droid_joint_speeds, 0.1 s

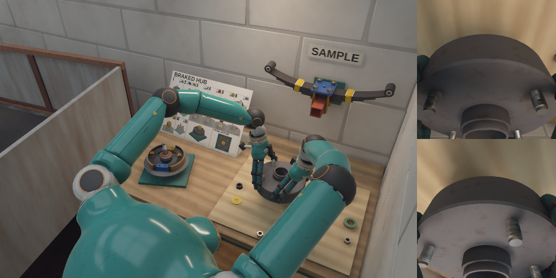R joints 116 33 -121 66 -37 53 43, 571 -35 124, 5 25 -97, -99 16 -1, 126, tips 0 -77 144, 12 64 149, -12 79 144. L joints 114 40 -115 71 -46 55 48, 571 72 126, 6 -24 -97, 98 20 1, 126, tips 0 79 143, 12 -67 149, -12 -81 142. Torso joints 486. Base. Camera -226 -452 1010, 55 57 -61, 69 -72 -4

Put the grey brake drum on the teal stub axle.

[0.16, -0.12, 0.06, -0.12, 0.05, 0.19, 0.14, 0.07, 0.000, 0.000, 0.000, 0.000, 0.000, 0.000, 0.000, 0.000, 0.000, 0.10, 0.25, 0.05, 0.11, 0.03, 0.17, -0.13, 0.04, 0.000, 0.000, 0.000, 0.000, 0.000, 0.000, 0.000, 0.000, 0.000, 0.000, 0.000, 0.000, 0.00]
